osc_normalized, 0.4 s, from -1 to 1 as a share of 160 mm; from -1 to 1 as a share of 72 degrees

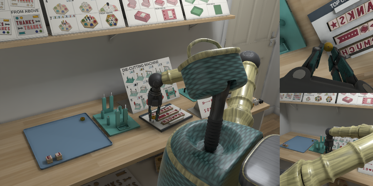R 597 -428 71, 1 0 -100, -78 -63 -1, 25. Camera -225 672 914, 58 -68 -45, -75 -66 3

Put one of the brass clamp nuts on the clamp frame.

[0.002, 0.002, -0.056, 0.000, 0.000, 0.000, 1.00]
